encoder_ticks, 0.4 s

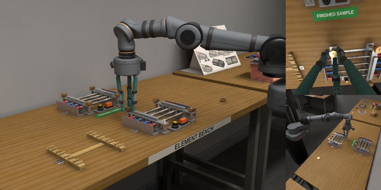R joints -55 29 74 21 -32 102 138, 619 355 57, 0 -1 -100, 59 -81 0, 31. Torso joints 739. Base. Camera -287 1232 487, 66 -70 -29, -73 -68 -1
1425,2376,2894,2291,1685,3208,3622,31,739,0,0,2048

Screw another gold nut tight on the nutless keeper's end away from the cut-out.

1447,2349,2852,2386,1721,3134,3079,31,740,0,0,2048
